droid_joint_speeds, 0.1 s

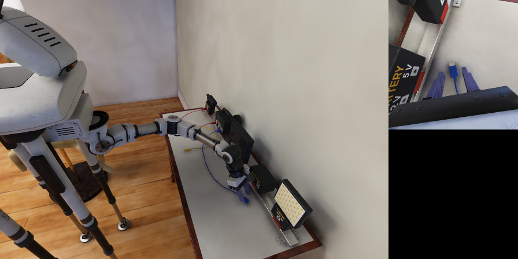R joints -23 80 85 86 -78 -66 -3, 834 -287 34, 25 -41 -88, -86 -51 0, 41. Torso joints 589. Base. Camera 459 -693 805, 23 75 -62, 96 -28 2

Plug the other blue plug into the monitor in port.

[0.01, 0.05, 0.15, -0.04, -0.06, 0.16, -0.01, 0.63, -0.003, 0.000, 0.000, 0.00]
